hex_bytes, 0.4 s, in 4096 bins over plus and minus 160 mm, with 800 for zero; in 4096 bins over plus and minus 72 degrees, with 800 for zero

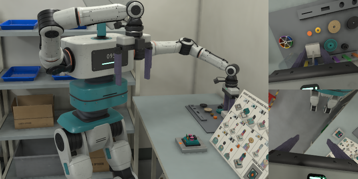R 2 348 1179, 0 100 0, 78 0 62, 128. L 544 701 1694, 1 100 0, -10 0 100, 57. Base. Camera 1514, 0 31 95, 100 -1 0

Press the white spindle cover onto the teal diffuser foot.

80080080080080080000097B67851F80380A7F1A42800800800
